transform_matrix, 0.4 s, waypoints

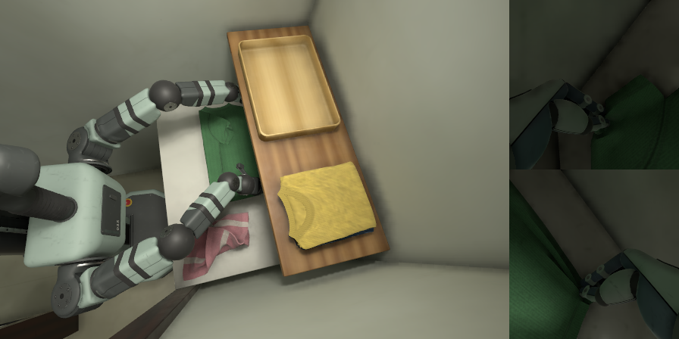R 649 54 16, 5 0 -100, 100 7 5, 0, tips 12 30 105, 19 39 104, 3 40 105, -10 38 102. L 702 369 24, 6 1 -100, -100 -6 -6, 0, tips 12 -30 106, 20 -40 105, 2 -38 105, -11 -38 102. Base. Camera 473 -165 965, 14 30 -94, 98 -14 10
right matrix: -0.068 0.997 0.046 0.649 0.998 0.068 0.005 0.054 0.002 0.046 -0.999 0.016; gripper: 0.000; thumb: 0.012 0.030 0.105; index: 0.019 0.039 0.104; middle: 0.003 0.040 0.105; ring: -0.010 0.038 0.102
left matrix: 0.057 -0.997 0.059 0.702 -0.998 -0.056 0.009 0.369 -0.006 -0.059 -0.998 0.024; gripper: 0.000; thumb: 0.012 -0.030 0.106; index: 0.020 -0.040 0.105; middle: 0.002 -0.038 0.105; ring: -0.011 -0.038 0.102
base: 0.000 0.000 0.000

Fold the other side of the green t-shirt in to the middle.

right matrix: -0.068 0.992 0.110 0.646 0.998 0.068 0.006 0.053 -0.002 0.110 -0.994 0.024; thumb: 0.015 0.051 0.097; index: 0.016 0.029 0.099; middle: 0.004 0.034 0.102; ring: -0.010 0.039 0.102
left matrix: 0.066 -0.985 0.160 0.693 -0.998 -0.064 0.017 0.368 -0.006 -0.161 -0.987 0.050; thumb: 0.015 -0.054 0.097; index: 0.016 -0.029 0.099; middle: 0.004 -0.033 0.102
